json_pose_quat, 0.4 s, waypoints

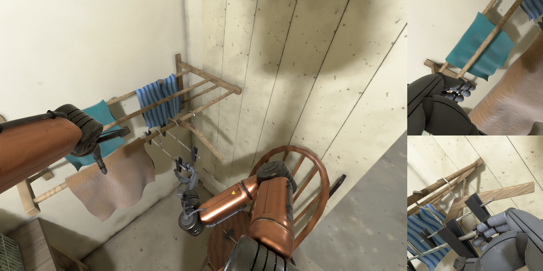R 451 -329 1165, 100 0 0, 0 -100 -1, 26, tips 13 20 105, 18 59 105, 3 59 105, -10 59 102. L 499 -91 1372, 0 0 -100, -100 0 0, 81, tips 13 10 103, 18 -89 104, 3 -89 105, -11 -90 102. Head -44 43. Camera 40 -58 1793, 52 -51 -68, -70 -72 0
{"right": {"position": [0.451, -0.329, 1.165], "rotation": [0.002, -0.706, 0.004, -0.708], "gripper": 0.026, "thumb": [0.013, 0.020, 0.105], "index": [0.018, 0.059, 0.105], "middle": [0.003, 0.059, 0.105], "ring": [-0.010, 0.059, 0.102]}, "left": {"position": [0.499, -0.091, 1.372], "rotation": [0.000, -0.707, 0.707, 0.000], "gripper": 0.081, "thumb": [0.013, 0.010, 0.103], "index": [0.018, -0.089, 0.104], "middle": [0.003, -0.089, 0.105], "ring": [-0.011, -0.090, 0.102]}, "head": [-0.769, 0.750]}

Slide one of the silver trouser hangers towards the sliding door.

{"right": {"position": [0.459, -0.329, 1.168], "rotation": [0.001, -0.707, 0.003, -0.708]}, "left": {"position": [0.498, -0.090, 1.372]}}
